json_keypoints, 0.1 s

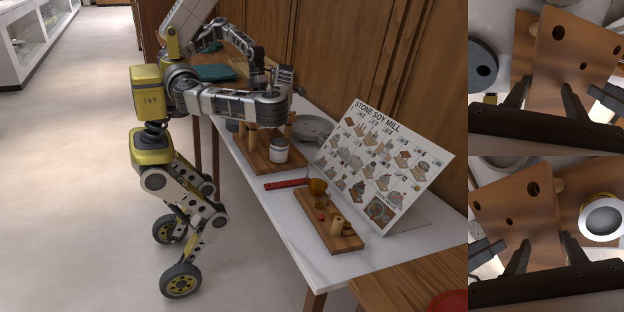R 385 -141 177, 1 36 -93, 0 -93 -36, 54. L 385 -14 176, 1 -34 -94, 0 -94 34, 55. Base. Camera -103 -1144 697, 26 80 -54, 95 -31 1
{"right": {"points": [383.3, -183.4, 289.2, 384.7, -105.8, 190.3, 384.7, -175.4, 163.8]}, "left": {"points": [383.8, 26.2, 289.1, 384.9, -49.6, 188.9, 384.8, 21.1, 163.5]}, "base": [0.0, 0.0, 0.000]}

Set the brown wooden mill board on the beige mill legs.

{"right": {"points": [381.8, -176.5, 279.2, 382.9, -95.3, 184.1, 383.4, -158.9, 155.4]}, "left": {"points": [382.0, 19.4, 280.5, 383.5, -60.6, 184.5, 383.9, 4.0, 156.4]}, "base": [-0.2, 0.0, -0.001]}
